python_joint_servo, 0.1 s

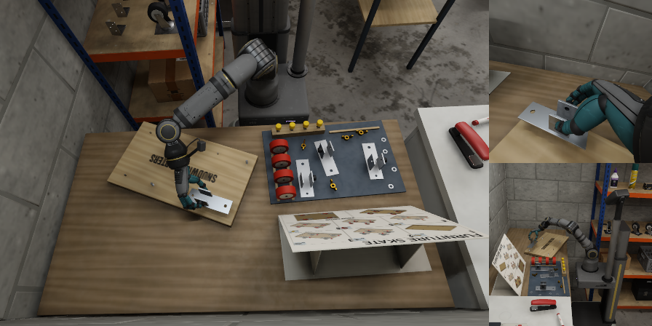R joints 0 37 -53 82 79 65 -40, 566 -200 109, 19 50 -85, 94 -35 0, 39, tips 12 13 104, 17 65 105, 3 65 105. Torso joints 410. Base. Camera 842 -33 890, -44 -4 -90, 1 100 -5
arm.servo_j([-0.005, 0.644, -0.920, 1.423, 1.373, 1.131, -0.695])
arm.gripper.move(0.039)
arm.move_thumb(0.012, 0.013, 0.104)
arm.move_index(0.017, 0.065, 0.105)
arm.move_middle(0.003, 0.065, 0.105)
torso.move(0.410)
base.move(0.000, 0.000, 0.000)

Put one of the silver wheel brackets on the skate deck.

arm.servo_j([-0.005, 0.643, -0.922, 1.424, 1.373, 1.131, -0.693])
arm.gripper.move(0.024)
arm.move_thumb(0.014, 0.031, 0.101)
arm.move_index(0.017, 0.052, 0.103)
arm.move_middle(0.003, 0.059, 0.104)
